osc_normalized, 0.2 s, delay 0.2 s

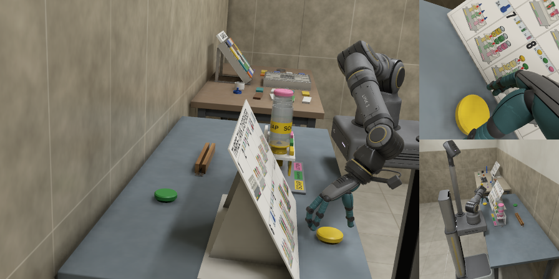R 280 536 39, 0 -1 -100, 97 25 0, 80, tips 13 -7 104, 20 86 106, 5 86 105. Base. Camera 531 1601 539, 3 -96 -29, -100 -5 6

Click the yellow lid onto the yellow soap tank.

[0.000, 0.000, -0.043, 0.000, 0.000, 0.000, -0.84, 0.001, 0.038, -0.002, 0.000, -0.019, -0.001, 0.000, -0.031, 0.000, 0.000, 0.000, 0.000]
